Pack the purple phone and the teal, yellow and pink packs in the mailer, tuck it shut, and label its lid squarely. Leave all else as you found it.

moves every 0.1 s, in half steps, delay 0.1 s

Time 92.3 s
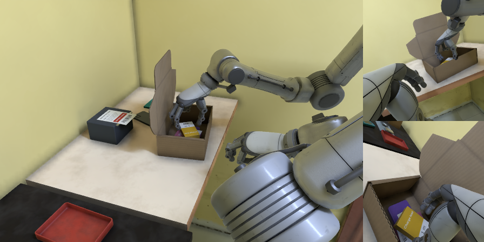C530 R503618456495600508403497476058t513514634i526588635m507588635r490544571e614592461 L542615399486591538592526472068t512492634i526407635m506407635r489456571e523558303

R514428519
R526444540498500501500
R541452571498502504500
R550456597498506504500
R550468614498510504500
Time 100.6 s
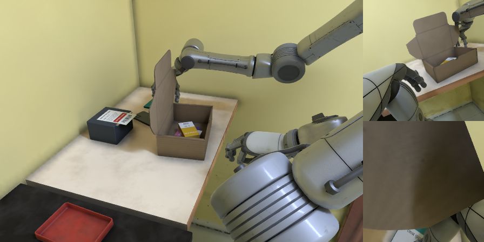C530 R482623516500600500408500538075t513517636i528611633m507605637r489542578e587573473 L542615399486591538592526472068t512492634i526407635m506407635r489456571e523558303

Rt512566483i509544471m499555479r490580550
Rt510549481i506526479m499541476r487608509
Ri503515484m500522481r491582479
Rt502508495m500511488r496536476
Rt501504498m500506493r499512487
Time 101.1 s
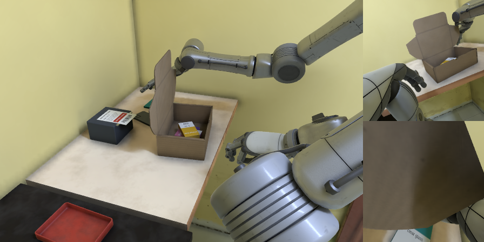C530 R482623516500600500408500538060t526586617i537657602m506667609r476654607e587573473 L542615399486591538592526472068t512492634i526407635m506407635r489456571e523558303

hold
R506498495
R517500490495498496500t500501499r500501499
R533504484490494493500
R547508476485492489500
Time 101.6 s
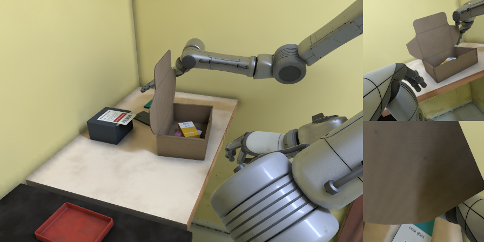C530 R485624514503600496407504536059t526589616i537658601m506670605r475660601e589574474 L542615399486591538592526472068t512492634i526407635m506407635r489456571e523558303

R553512471482490488500
R547518473485490489500
R534524483489492491500
R519526492
R509522496
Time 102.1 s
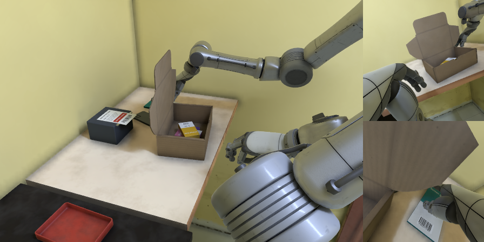C530 R496630508511598486405515529059t526588616i537658601m506670605r475660601e594578474 L542615399486591538592526472068t512492634i526407635m506407635r489456571e523558303

R513512493
R520502490
R525496490
R526496491
R523498491499498498500
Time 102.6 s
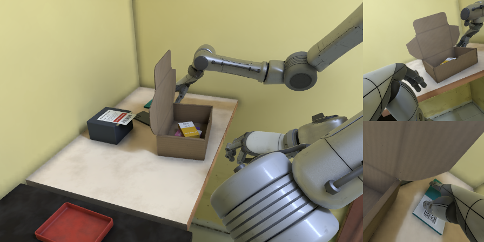C530 R500631507511598486405515529059t526588616i537658601m506670605r475660601e598580473 L542615399486591538592526472068t512492634i526407635m506407635r489456571e523558303

R521500492
R511498495
hold
hold
R500498497496500501500
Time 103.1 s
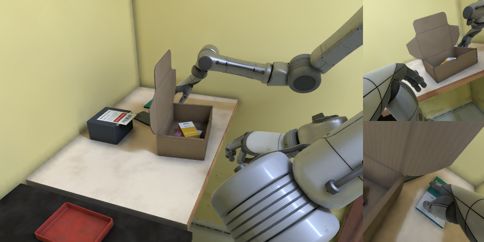C530 R503631506512598486405516528059t526588616i537658601m506670605r475660601e601582473 L542615399486591538592526472068t512492634i526407635m506407635r489456571e523558303

R500500497493500500500
R500500497493500500500
R502500496493500500500
R511500495
R520498493
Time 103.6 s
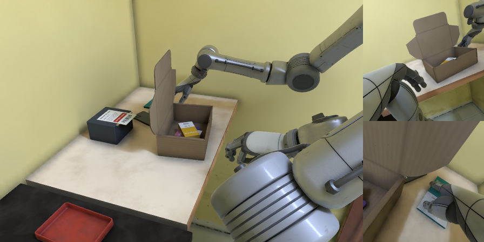C530 R503632505512597480405517527059t526588616i537658601m506670604r475660601e601582474 L542615399486591538592526472068t512492634i526407635m506407635r489456571e523558303

R525498490
R525498490m500499502
R523498491
R521498492
R514498495
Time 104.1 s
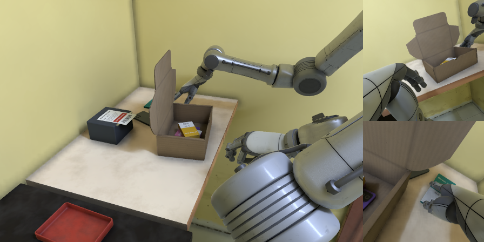C530 R508632503512597480405517527059t526588616i537658601m506670606r475660601e606585473 L542615399486591538592526472068t512492634i526407635m506407635r489456571e523558303

R508500497
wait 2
R502498499m499499500 L502498499
Rm499499500e489502498
R502496499m499499500e488510501 L502496499e494506502
Rm499500498e491518504 Le491514501
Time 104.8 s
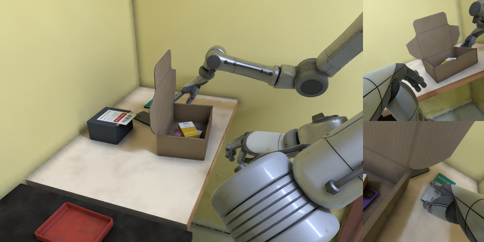C530 R510632503512597480405517527059t526588616i537658601m507669607r475660601e607587472 L542615399486591538592526472068t512492634i526407635m506407635r489456571e523559303

R502498499499500498500m499501497e490524507 Le490518503
Rm499502496e489526508 Le490520503
R502500499m499503494e491526509 L502498499e490520503
Rm499503493e490522507 L502500499e492518503
Rm499504492e492514506 Le494514502
